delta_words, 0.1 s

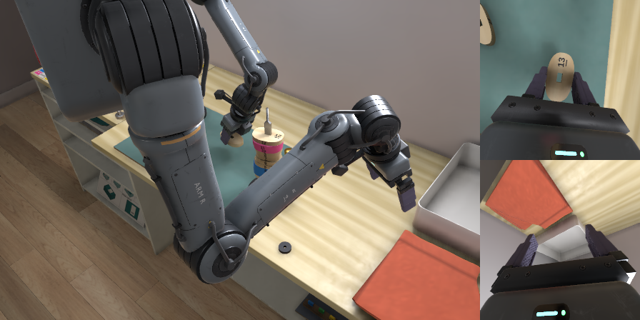R 268 661 647, 32 94 13, -37 0 93, 94. L -89 859 1113, -29 89 35, 77 0 64, 49. Base. Camera 948, -5 65 75, 100 7 0

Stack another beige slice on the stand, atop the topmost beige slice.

R right 0 L right 5 up 17 near 7 cw 9 close 10 B500500500
